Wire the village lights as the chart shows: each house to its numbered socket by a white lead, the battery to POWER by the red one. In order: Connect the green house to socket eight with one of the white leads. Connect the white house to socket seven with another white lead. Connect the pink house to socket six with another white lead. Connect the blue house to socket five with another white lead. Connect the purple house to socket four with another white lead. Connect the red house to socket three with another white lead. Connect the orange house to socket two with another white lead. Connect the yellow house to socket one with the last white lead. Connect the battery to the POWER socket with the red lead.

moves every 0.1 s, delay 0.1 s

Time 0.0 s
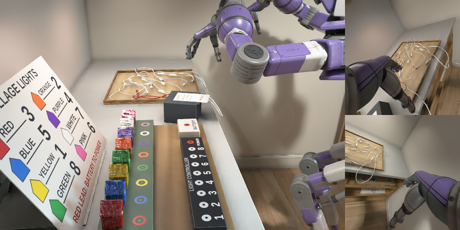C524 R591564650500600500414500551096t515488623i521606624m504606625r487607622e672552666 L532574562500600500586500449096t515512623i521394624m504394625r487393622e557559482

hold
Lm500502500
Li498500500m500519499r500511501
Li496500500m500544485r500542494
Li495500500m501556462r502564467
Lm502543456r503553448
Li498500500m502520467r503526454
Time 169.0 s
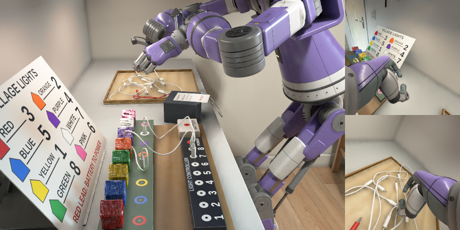C524 R475598596500600500481500598012t517528606i518566608m506544574r490540566e526541629 L478566502441571538554500584012t517473606i517434608m506456574r490460566e535540433

L511504525
hold
hold
L500501499
hold
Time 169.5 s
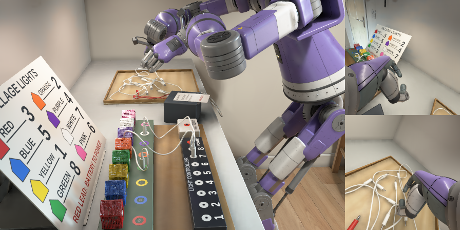C524 R476598595500600500481500598012t517528606i518566608m506544574r490540566e526541629 L480567508440571538553500585012t517473606i517434608m506456574r490460566e531543439

hold
hold
R496514499
R493529498
R492537498
R493533499
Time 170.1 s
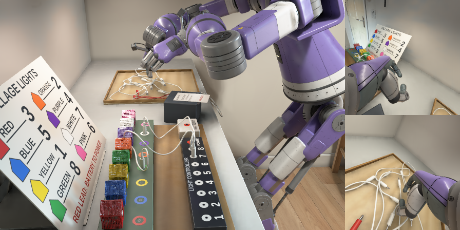C524 R474607595500600500481500598012t517528606i518566608m506544574r490540566e526545626 L480568508440571538553500585012t517473606i517434608m506456574r490460566e531543439

R496523499
R499513500
hold
hold
hold
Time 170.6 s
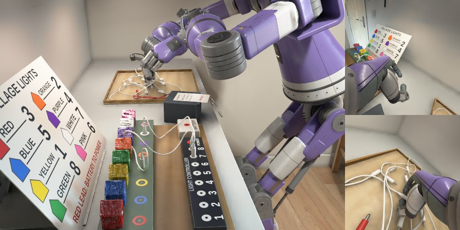C524 R473614595500600500481500598012t517527606i518566608m506544574r490540566e526548624 L480567508440571538553500585012t517473606i517434608m506456574r490460566e531543439

Rt500500501
Rt500505500i500495500
Rt500505500
hold
Ri500495500
Rt500501500
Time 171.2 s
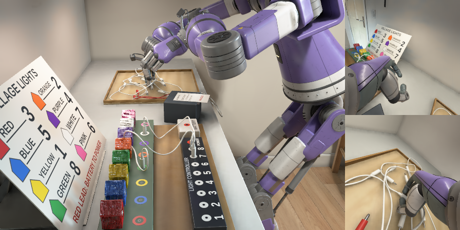C524 R473614595500600500481500598005t517532606i518562608m506544574r490540566e526548624 L480568508440571538553500585012t517473606i517434608m506456574r490460566e531543439

Rt500502500i500495500
Rt500503500i500495500
Rt500503500
Rt500499500i500499500
Rt501503498i501497498m500500499r500500499
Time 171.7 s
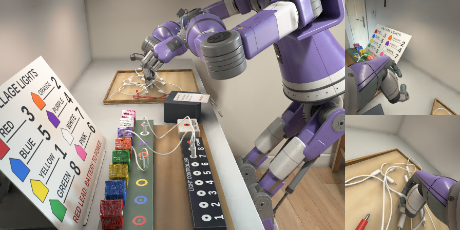C524 R473614595500600500481500598001t517534607i518557608m506544574r490540566e526548624 L481567508440571538553500585012t517473606i517434608m506456574r490460566e531543439

Rt501506496i501494496m500500497r500500497
Rt501509495i501492495
Ri501493496m500500497r500500497
Rt501508497i502492496m500500497r500500497
Rm500500497
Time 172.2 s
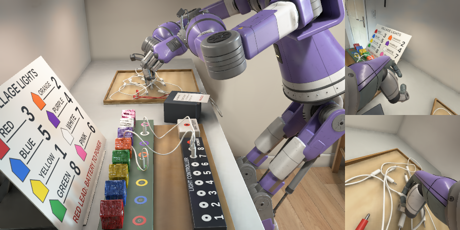C524 R473614595500600500481500598000t518536605i519556607m506544571r490540562e526548624 L480568508440571538553500585012t517473606i517434608m506456574r490460566e531543439

Rm500500497r500500497
Rm500500497r500501497
hold
R497500499i500492496m500500497r500501498
R492499498
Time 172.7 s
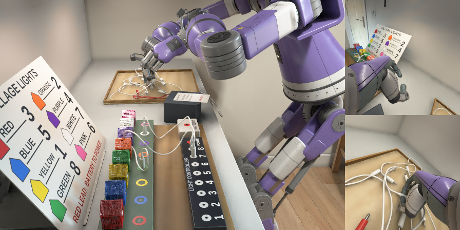C524 R473614595500600500481500598000t518536606i520555607m507544567r490541558e526548624 L480567508440571538553500585012t517473606i517434608m506456574r490460566e531543439

R488499498m500500497r500501498e493496493
R488500498
R491501498
Rm500501499r500501499
R499500500
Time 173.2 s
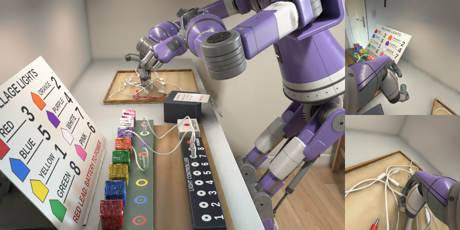C524 R468614594500600500481500598000t518536606i519555608m507544563r490542556e523547621 L480567508440571538553500585012t517473606i517434608m506456574r490460566e531543439

hold
hold
Rt501504498i501496498
Rt500499500i500499500
Ri500501500
Rt500499500i500502500
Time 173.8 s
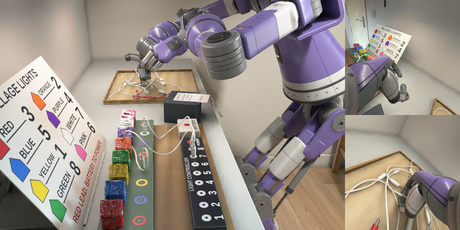C524 R468614594500600500481500598001t518534606i519556608m507545563r490543555e523547621 L480567508440571538553500585012t517473606i517434608m506456574r490460566e531543439

Rt500498500i500503499
Rt500497500i500503500
Rt500492500i499509500m500499504r500498504
Rt500494500m500499506r500497506
Rt500497500i499506500r500498508
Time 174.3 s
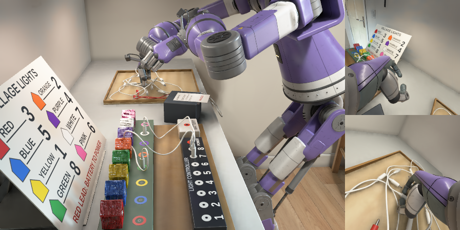C524 R468614594500600500481500598009t518529606i518563608m507544565r490542557e523547621 L480568508440571538553500585012t517473606i517434608m506456574r490460566e531543439

Rm500500506
Rm500500506r500500504
Rr500500503
hold
hold
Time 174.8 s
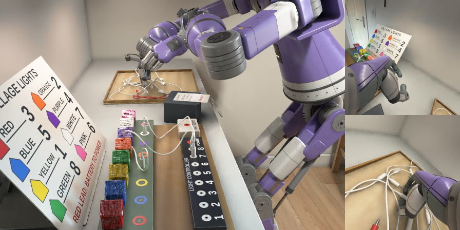C524 R468614594500600500481500598012t518528606i518566608m507544574r490541566e523547621 L480568508440571538553500585012t517473606i517434608m506456574r490460566e531543439

R501500500
R505501501
R507501502
R508501502
R507501502500501499500
hold
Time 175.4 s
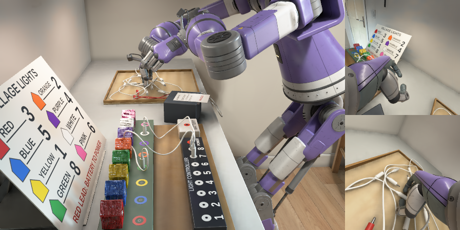C524 R471614594500600500481500598012t518528606i518566607m507544574r490541566e525547623 L480567508440571538553500585012t517473606i517434608m506456574r490460566e531543439

hold
hold
R502501499499500500500i499501501
R504501499
hold
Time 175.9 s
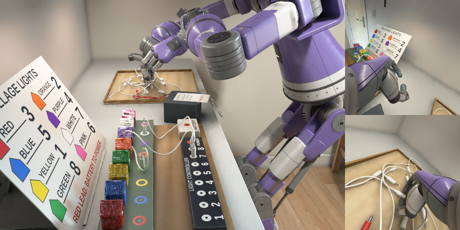C524 R472614594500600499482501598012t518528606i517566607m507544574r490541566e525547623 L480568508440571538553500585012t517473606i517434608m506456574r490460566e531543439

hold
R501501500500500500500i499501502
hold
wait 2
R500502500t500505500i501495500
hold
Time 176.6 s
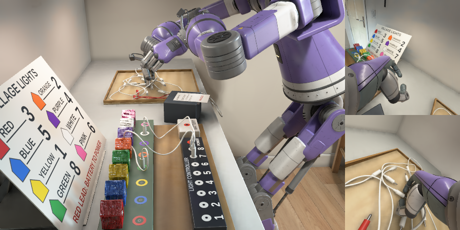C524 R472614594500600500482500598011t518528606i517566608m507544574r490541566e525548624 L480568508440571538553500585012t517473606i517434608m506456574r490460566e531543439

hold
Ri500496500
Ri500496501
Rt500501501i500496501
Rt500503501i501496501
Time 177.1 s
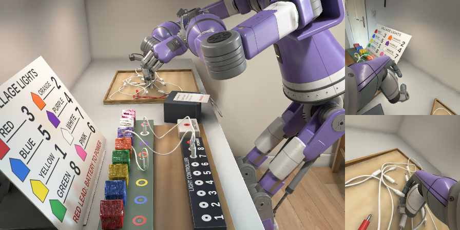C524 R472614594500600500482500598003t518533606i518559607m507544574r490541566e525548624 L481567508440571538553500585012t517473606i517434608m506456574r490460566e531543439

Rt500504500i501495500
Rt500502499
Rt501506496i501494496m500500499r500500499
Rt501514491i502487491m500500497r500500497
Rt503520487i504483487
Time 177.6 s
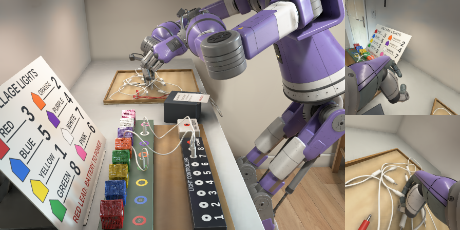C524 R472614594500600500482500598000t518535606i519556607m507544573r490541565e525548624 L481568508440571538553500585012t517473606i517434608m506456574r490460566e531543439

Ri503483489m500500497r500500497
Rt503518490i503482489m500500497r500500497
Rm500500497
Ri504482488m500500497r500500497
Rm500500497r500501497
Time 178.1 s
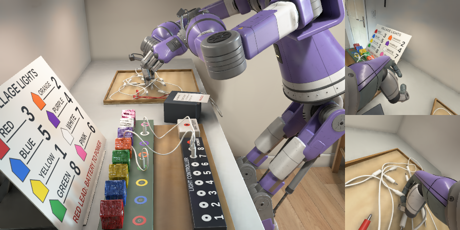C524 R472614594500600499482501598000t518537605i519555607m507544568r490541561e525548624 L480567508440571538553500585012t517473606i517434608m506456574r490460566e531543439

hold
Rt502513493i503487492r500500499
Rt501504498i501496498m500500501r500499501
Rt500499500i500501500r500499502
Rt500499500
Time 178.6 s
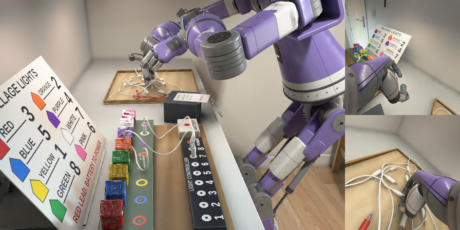C524 R472614594500600499482501598000t518535605i519556607m507544567r490541559e525548624 L481568508440571538553500585012t517473606i517434608m506456574r490460566e531543439

Rt500499500i500502500
R500501501t500497501i499502500
Rt500494500i499507500m500500502r500500501
Rt500493501i499509501m500500504r500500503
Rt500493501i499509502m500500505r500500504
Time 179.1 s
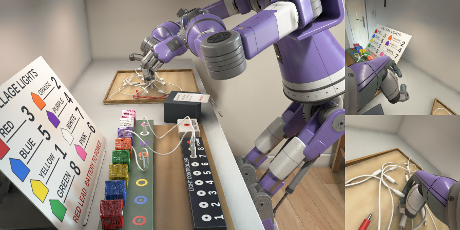C524 R472614594500600499482501598006t518531606i518560606m507544568r490541561e525548624 L480568508440571538553500585012t517473606i517434608m506456574r490460566e531543439

Rt500496501i499507502m500500505r500500504
Rr500500503
Rt500502499i499500500
Rt500509497i501493497m500500499r500500499
R498501500500497500500t501515494i502486494m500500497r500500497
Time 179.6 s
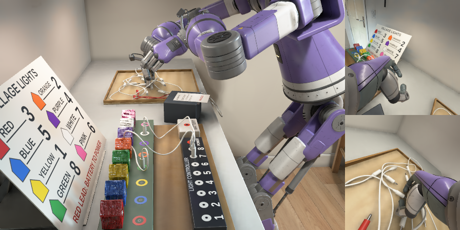C524 R472614594500600499482501598010t518529605i518565607m507544574r490540565e525548624 L480568508440571538553500585012t517473606i517434608m506456574r490460566e531543439

R496501499501495500500t501517493i503484493
Rt501510496i501490496m500500497r500500497
Rt499493502i498508504m499500502r500500503
Rt499490504i498509504m499499503
Rt499489504i498510504
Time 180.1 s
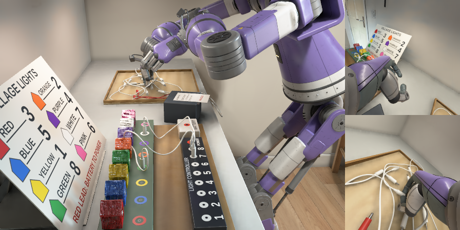C524 R471614594500600500478500598002t518535604i518560606m506544571r490540564e525547623 L480567508440571538553500585012t517473606i517434608m506456574r490460566e531543439

Rt500495502i499508503m500500502
Rt501500500i499502502
Rt500504500i500496501
Rt500505500
Rt500505500i501495500
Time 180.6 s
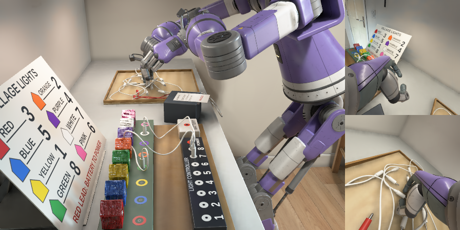C524 R471614594500600501478499598008t517530607i518564608m506543574r490540566e525547624 L481567508440571538553500585012t517473606i517434608m506456574r490460566e531543439

Ri500495500
Ri500495500
Rt500501500i500495500
Rt500502500i500495500
Rt500503500i501495500
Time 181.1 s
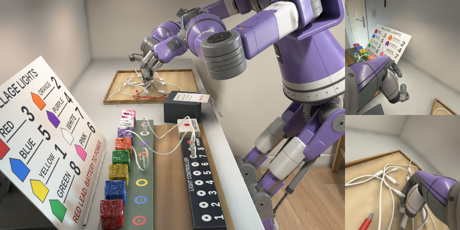C524 R471614594500600501478499598002t517534607i518558608m506543574r490540566e525547624 L481567508440571538553500585012t517473606i517434608m506456574r490460566e531543439

Rt500501499i500498499
Rt501509495i502492495m500500498r500500498
Rt502516489i503485489m500500497r500500497
Rt503519487i504483488m500500497
Rt503518489m500500497r500500497
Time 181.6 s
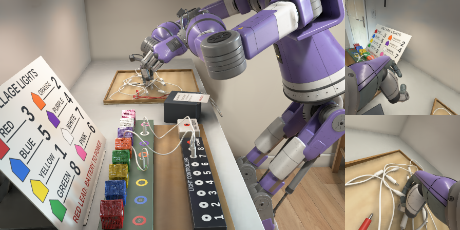C524 R471614594500600500478500598000t518536605i519556606m506543572r490541564e525547624 L480568508440571538553500585012t517473606i517434608m506456574r490460566e531543439

Rt503518490i504482488m500500497r500500497
R500501500i504482489m500500497
Rm500500497r500500497
L500500501
R500492500i504482488m500500497r500501497 L499500508503502499500
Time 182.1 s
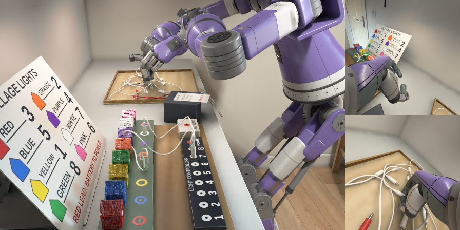C524 R471614594500600500478500598000t518537605i519556607m506543567r490541560e525547623 L481567508440571538553500585012t517473606i517434608m506456574r490460566e531543439

R500479500 L498500517507504496500
R501466495498495504500m500500497r500501498 L497500527511507494500
R504462487496489509500e506483518 L497500534514509493500e495503509
R505468480494483515500e511485521 L497499537515509492500e494503509
R506476475492479518500i504482487m500501499r500501499 L497499538516510492500e495505511
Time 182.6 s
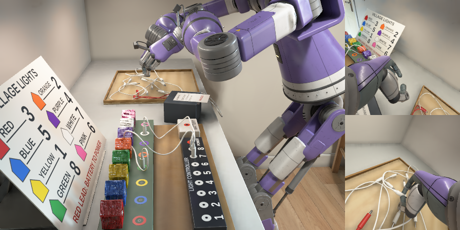C524 R472599589488599495464501593000t518537605i519555607m506543564r490542557e527541630 L480567523453567558562478576012t517473606i517434608m506456574r490460566e529545443

R506484475489478519500 L497500538516510492500e496507511
R506486475487479520500 L497501538516510492500e496508512
R506486476485481520500 L496500539515509492500e496508513
R506486476483481520500 L496501539515509492500e496509515
R505486477482482519500 L496505538512508494500e495510518
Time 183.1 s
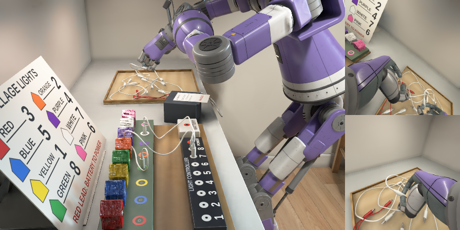C524 R474591576464587468435501576000t518537605i519555607m506544563r490543556e536540639 L479567542472555579567453557012t517473606i517434608m506456574r490460566e527548448

R505488478480484518500 L495511536508505496500e494512522
R504489480480485517500 L494513531504503498500e494510524
R503491484482487515500 L494513525e495508521
R502495489488491510500 L496509515
L499504506
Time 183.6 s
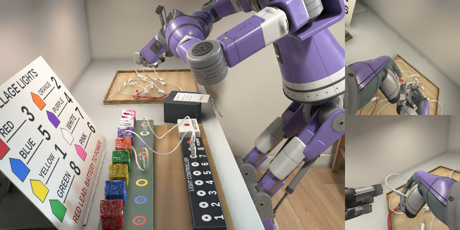C524 R476584565455560433417501556000t518537605i519555607m506544563r490543556e549540648 L476572558481548586568444547012t517473606i517434608m506456574r490460566e524553459

hold
hold
hold
L498511507501498502500
L497521515501497503500
Rt502517491i504481486 L498522516
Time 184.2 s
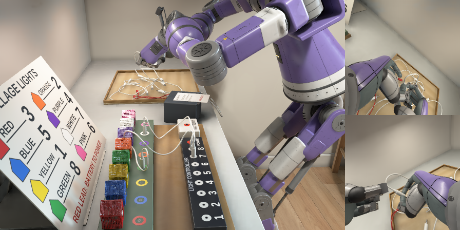C524 R476584564455557431416500555000t518537605i519556607m506544563r490543556e550541648 L476574560479547586568445547012t517473606i517434608m506456574r490460566e524554461

L498514510
L499507504500499500500
hold
hold
Lt500497500i500503500
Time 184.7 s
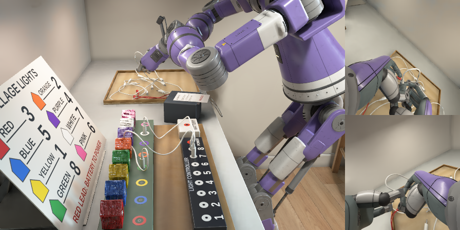C524 R475584564455557431416500555000t517537605i519555607m506544563r490543556e550541648 L475580564476547585568445549012t517472606i517434608m506456574r490460566e524559466

Lt500495500i500505500
hold
Li501505500
Li501505500
Lt500499500i501505500
Lt500498500i500505500
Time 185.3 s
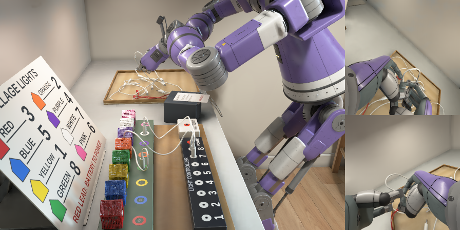C524 R475584564455557431416500555000t517537605i519555607m506544563r490543556e550541648 L475580564476547585568445549003t517467606i519442608m506456574r490460566e524559466

Lt500497500i500505500
Lt500501500i500505500
R500499500 Lt501494497i501507496m500500499r500500499
Lt502485491i503513490m500500497r500500497
Lt503478487i504517486
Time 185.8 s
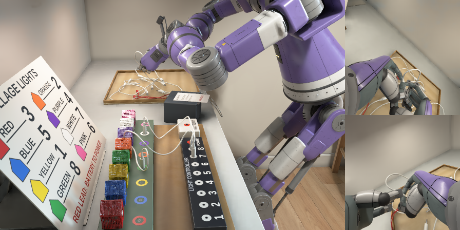C524 R476584564455557431416500555000t517537605i519555607m506544563r490543556e550541648 L475580564476547585568445549001t517467606i519445608m506457574r490460565e524559466

Lm500500497r500500497
Lt503478487i505520485m500500497r500500497
R500500500 Lm500500497
Lm500500497r500500497
hold
Lt502483490i504516489m500500498
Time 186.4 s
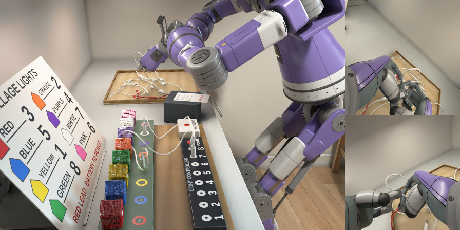C524 R475584564455557431416500555000t517537605i519555607m506544563r490543556e550541648 L475580564476547585568445549000t517466607i519445609m506456568r490459560e524559466

Lt500494497i501506497m500500501r500500501
Rt504517491i504481485 Lt500501500i500499500
Lt500502500
Lt500503500i500498500
Lt500503501i500497500
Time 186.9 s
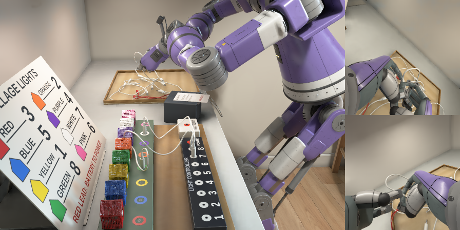C524 R475584564455557431416500555000t518536605i519555607m506544563r490543556e550541648 L475580564476547585568445549002t517467607i518443609m507456569r490459560e524559466

Lt500506501i499493500m500500501r500500501
Lt500503500i499493499m500500502r500500503
Lt500500499i499496499m500500504r500500504
Lm500500504r500500504
hold
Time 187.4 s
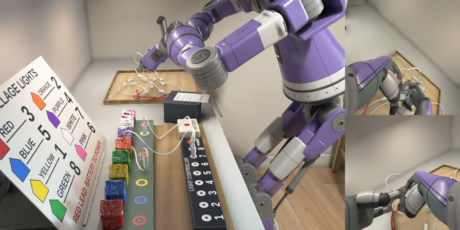C524 R475584564455557431416500555000t518536605i519555607m506544563r490543556e550541648 L475580564476547585568445549009t517471606i518436608m507457572r490460564e524559466

Lm500500502r500500502
hold
L500500501
L500501502501501500500
L500501502
L499501501
hold
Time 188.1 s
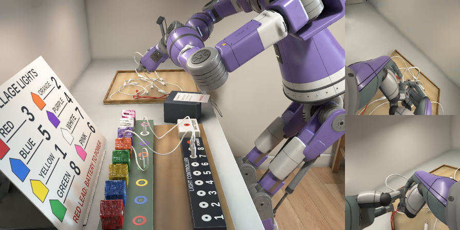C524 R475584564455557431416500555000t518536605i519555607m506544563r490543556e550541648 L475580565477546586569445548009t517470606i518436608m507457574r490460566e525559466

hold
Lt500497500i500503500
Lt500495500i501505500
Li501505500
Li501505500
Lt500503500i500505500
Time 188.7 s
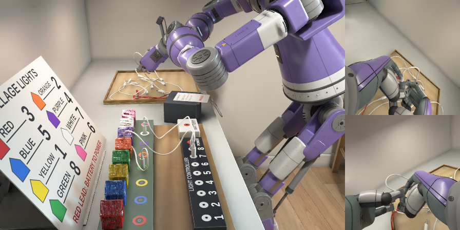C524 R475584564455557431416500555000t518536605i519555607m506544563r490543556e550541648 L475580565477546586569445548003t517466606i518441608m507457574r490460566e525559466

Li500505500
Lt500498498i500503498
Lt501488494i502509493m500500498r500500498
Lt503481490i504515488m500500497r500500497
Lt503481489i504517487m500500497
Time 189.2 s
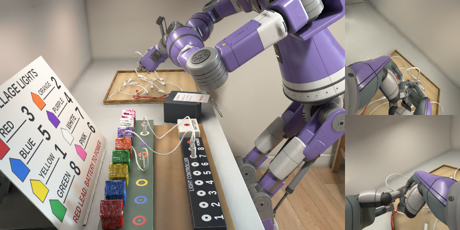C524 R475584564455557431416500555000t518536605i519555607m506544563r490543556e550541648 L475580565477546586569445548001t517466606i519444607m507456572r490459565e525559466

Lt503480489i505519487m500500497r500500497
Lt502480488m500500497r500500497
Lm500500497
Lm500500497r500500497
Rt502517492i504481484
Rt502513495i503485489 Lt502480487m500500497r500499497
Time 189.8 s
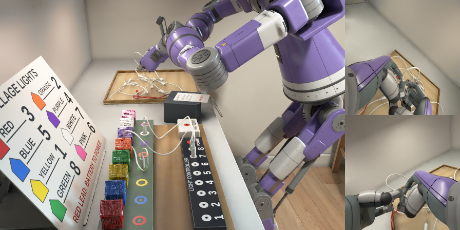C524 R475584564455557431416500555000t519536605i519555607m506544563r490543556e550541648 L475580565477546586569445548000t518465606i519444608m507456568r490459560e525559466

Rt501505499i501494497
Rt500500499i500501500 Li504520485m500500497r500499498
Rt500499499 Lt502482489i504518486r500499498
Rt500499499i500502499 Lt502487493i503515490m500499498
Rt500498500i500502499 Lt502491496i502511494m500499498r500499498
